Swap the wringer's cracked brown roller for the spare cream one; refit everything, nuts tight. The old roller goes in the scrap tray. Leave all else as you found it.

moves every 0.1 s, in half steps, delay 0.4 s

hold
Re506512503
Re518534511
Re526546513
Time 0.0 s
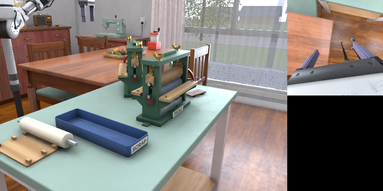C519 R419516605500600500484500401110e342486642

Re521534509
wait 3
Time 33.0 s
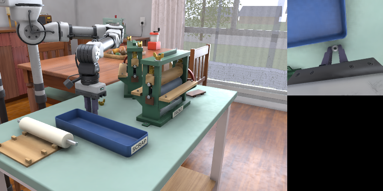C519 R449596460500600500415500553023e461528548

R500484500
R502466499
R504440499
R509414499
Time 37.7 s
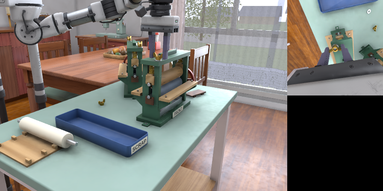C519 R510538446499600500415499553036e465498522

R502500499500414500500e496486501
R502500499500456500500
hold
hold
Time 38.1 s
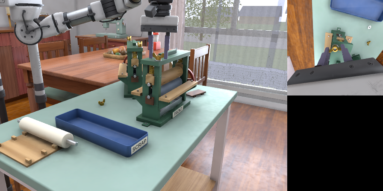C519 R510538446500600500400500496036e465497522

R500500500
hold
hold
hold
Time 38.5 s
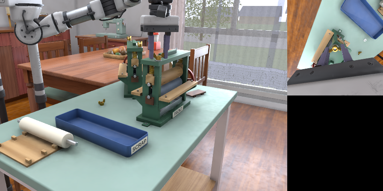C519 R510538446500600500403500477036e464495522

R500500500500500500514
hold
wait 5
R497494510
R492486523
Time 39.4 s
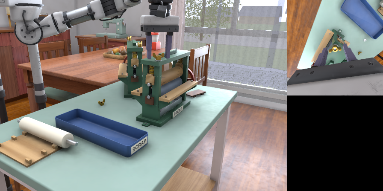C519 R510538446500600500403500477050e464495522

R475486523
R458492513
R454498501500506500500
R460500492500516500500e495494511
R473500480500520500500
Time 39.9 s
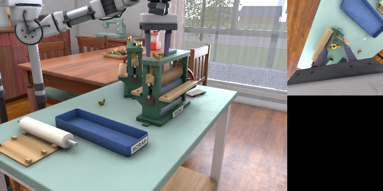C519 R507536450500600500403500477050e464494526

R485500464501522502500
R503500459501522502500
R517502461500522500500
R529500482500522500500
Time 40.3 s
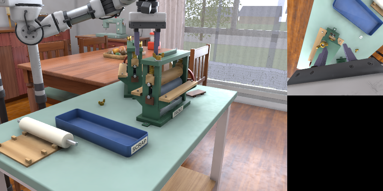C519 R499535448500600500401500486050e463494528

R535500505500522500500
R534500527499522498500e499500513
R525500546499522498500
R508500553500522500500
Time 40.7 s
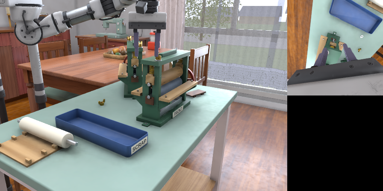C519 R501535441499600501400499502050e464495520

R493500552500520500500
R477500533500520500500
R468500513500522500500
R465500488501522502500e496494505
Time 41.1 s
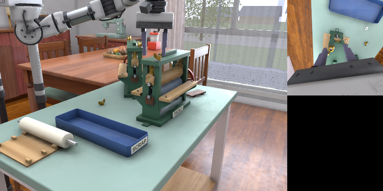C519 R506535449500600500402500519050e464496526

R470498472501522502500
R486498459500522500500
R503500456500522500500
R522500472500522500500
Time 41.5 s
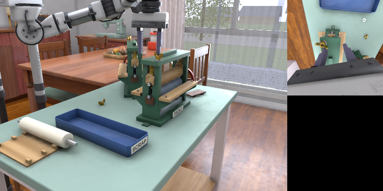C519 R501535453500600500406500533050e463496532

R536500492500522500500
R542500514500522500500
R540500533500520500500
R526500530499514498500
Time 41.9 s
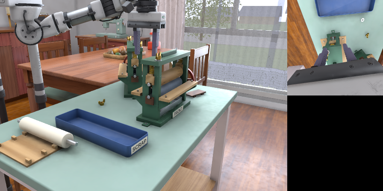C519 R501535445499600500412499548050e464497524

R512500516
R501500502
hold
hold
